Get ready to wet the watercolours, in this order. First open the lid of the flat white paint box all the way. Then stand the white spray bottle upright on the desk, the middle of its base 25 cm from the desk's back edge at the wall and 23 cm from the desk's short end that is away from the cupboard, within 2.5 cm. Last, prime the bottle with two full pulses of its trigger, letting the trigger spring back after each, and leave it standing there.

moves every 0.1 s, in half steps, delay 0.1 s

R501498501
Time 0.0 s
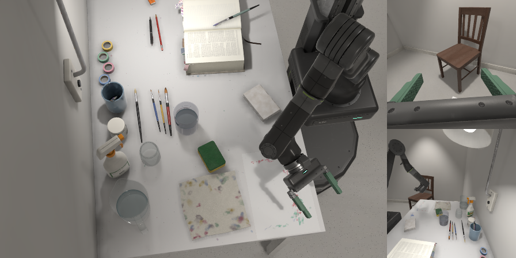C567 R590823324555531423418501442110e584717395

R503498503499500501500
R503498508499496507500
R502500518497492514500
R500498528493486524500
R501498540491480533500
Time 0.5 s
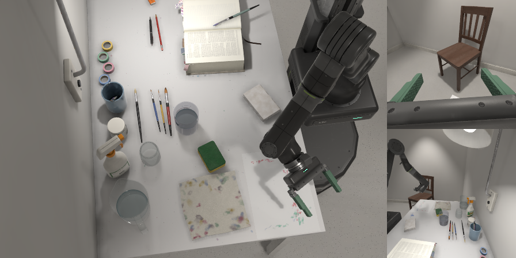C567 R590823326556534424421493439110e585716397

R501498551489474540500
R500498561485468547500
R496500571484460554500
R491500581484454560500
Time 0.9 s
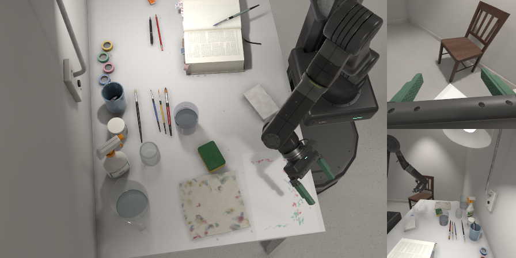C567 R589823338558546433443464426110e590711405

R487500591483448564500
R483500598481442565500
R478498604483436567500
R472496609486430567500
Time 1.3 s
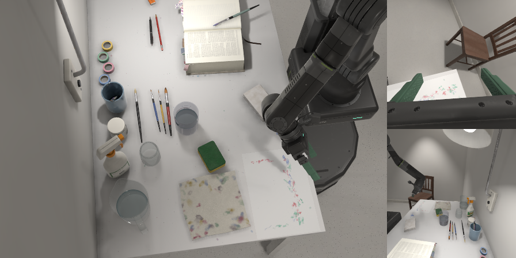C567 R585823358555565448501438422110e599705416

R467494612488426567500
R464490612493422562500
R461484612497420558500
R458480612501420554500
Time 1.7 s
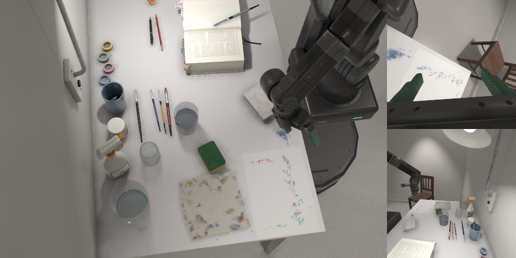C567 R577821383541586470569449448110e612701429

R457476608505422549500
R461474601508424544500
R462470594513426538500
R466468587516432532500
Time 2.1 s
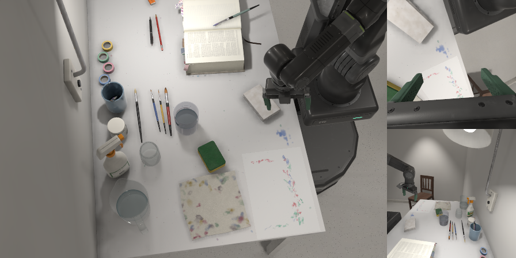C567 R568815406520598491598480499110e625700438

R470466577517440528500
R474468567517446522500
R477470556517454517500
R481474546516464515500
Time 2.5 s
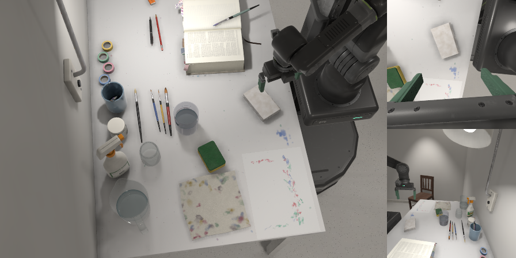C567 R562808423501600507591496540110e635700444

R488480533514472511500
R493486521510482507500
R496492510504492504500
R499498504501498501500
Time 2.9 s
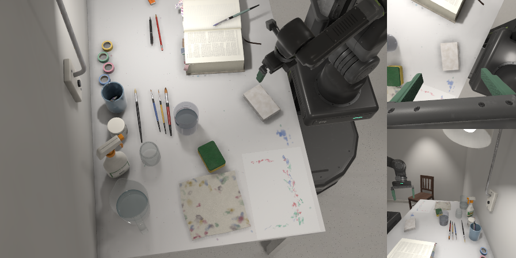C567 R559804429492599515583498556110e639701447

hold
R501500499
hold
hold
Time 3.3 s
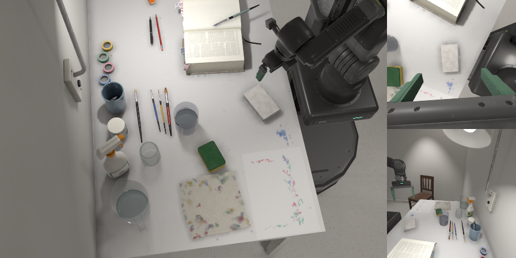C567 R559804429492598515582498557110e639701447

hold
R501504499
R501512499e500512500
R500522500e501526501
R500532500e501536501
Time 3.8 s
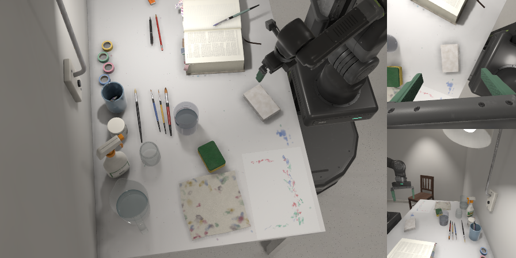C567 R559807430492598515582498557110e639703447

R501540499e499540499
R501550499e494540497
R501548499e494540497
R500542500e499540499
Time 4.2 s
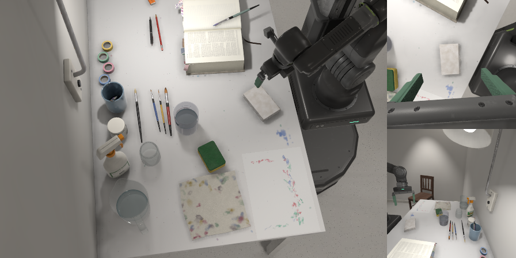C567 R559817429492598515582498557110e638712446

R500540500e500540500
R501540499e500540500
R501540499e500540500
R500538500e501540501
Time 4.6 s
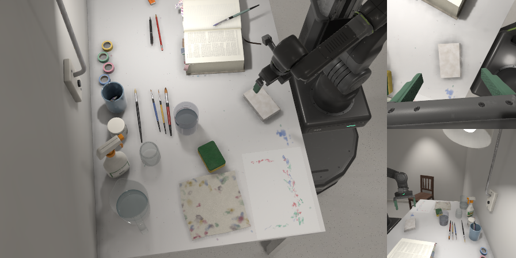C567 R559826429492598515582498557110e638721446

R500538500e501540501
R501540499e500540500
R501538499e501540501
R501538499e501540501
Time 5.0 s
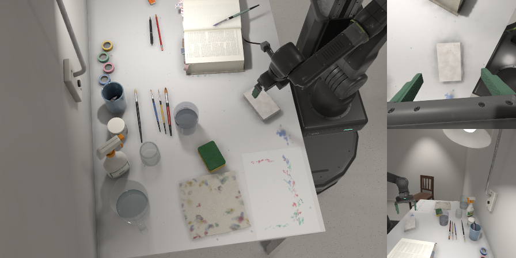C567 R559835429492598515582498557110e638730446

R500538500e500540500
R500542500e499540499
R501542499e500540500
R501538499e501540501
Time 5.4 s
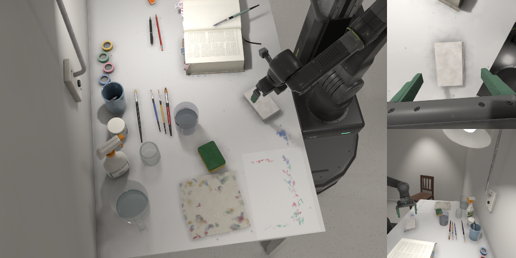C567 R559844429492598515582498557110e638739446

R500536500e501540501
R500538500e501540501
R501534499e504542501
R501524499e507538504
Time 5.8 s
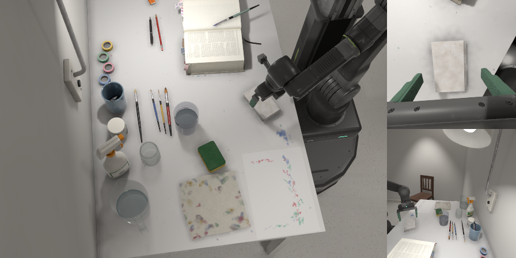C567 R559853429492598515582498557110e639748446

R500512500e506522503
hold
hold
R494524506487500490490
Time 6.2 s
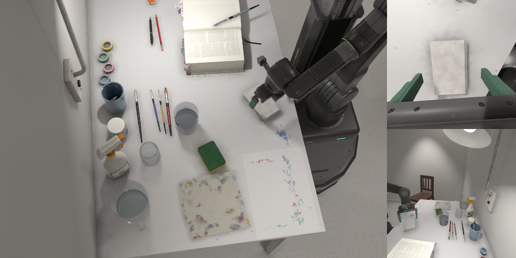C567 R559854429492598515582498557110e639751447

R489546509476500482500
R489554509480502486500
R496552504490502493500
R501538501496500499500
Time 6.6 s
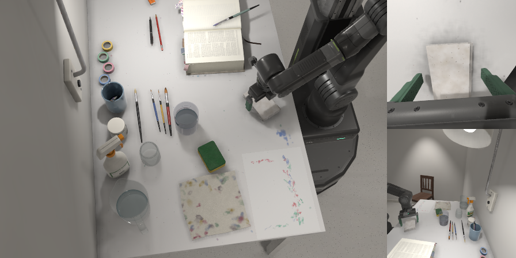C567 R557865431502600501583498556100e628750439

R500522500
R500512500
R501512499
R501512499
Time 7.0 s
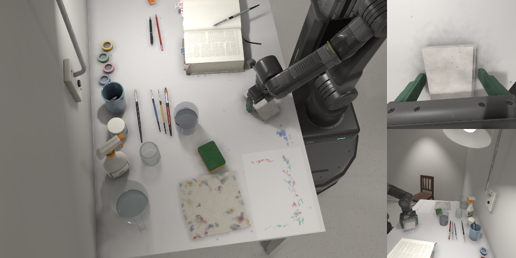C567 R557867431500600500582500557099e627749439

hold
hold
R500494500
R499480499
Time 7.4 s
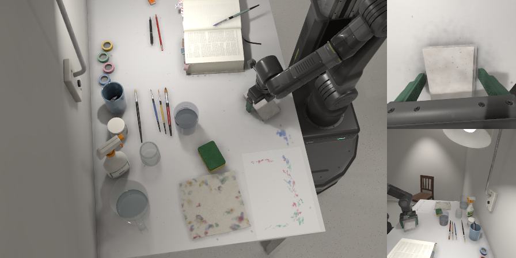C567 R556867431500600500583499556100e627750439

R494480497
R493492496
R491500494
R493500493
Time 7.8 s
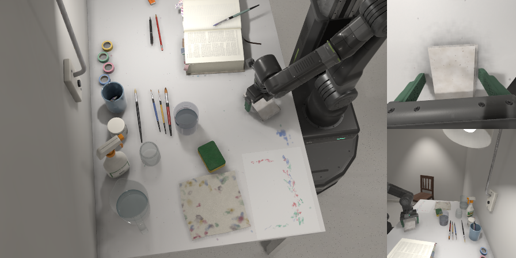C567 R555865430501600501583499556100e627750439

R496498496
R499500499
R501510499
R501516499
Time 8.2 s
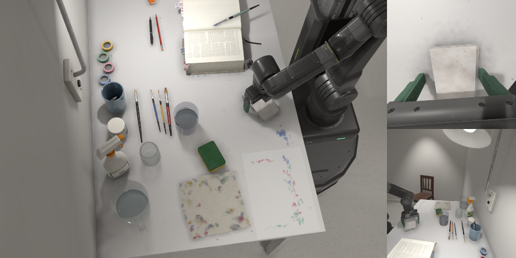C567 R554865430501600501583498556100e625749438

R501514499
hold
hold
R500512497497498503500
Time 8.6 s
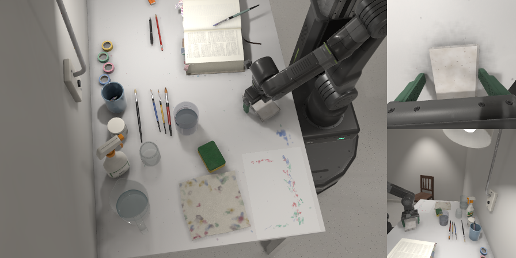C567 R554865430503600502583496556100e624749438

R499512496500496506500
R499510496510496513500
R497508494520496522500
R496508493524496526500
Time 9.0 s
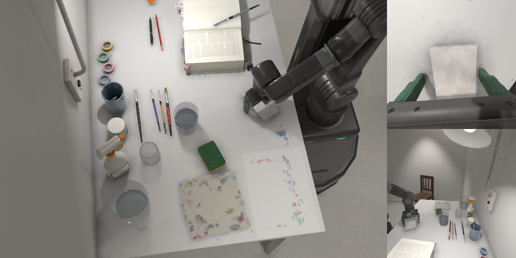C567 R554865430497599512581495558101e626750438

R496508493526496528500
R496508493526496528500
R498508493524494526500
R498508493524492526500
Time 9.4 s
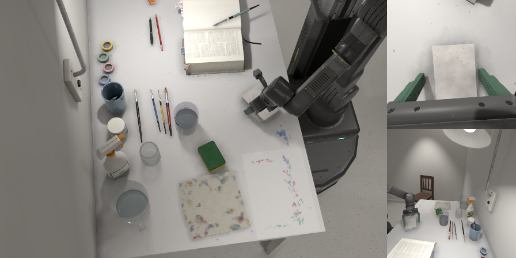C567 R554865429481592533580495560101e626750439

R498508493523492528500
R498506493522490529500
R498506493522488529500
R498506493520488528500
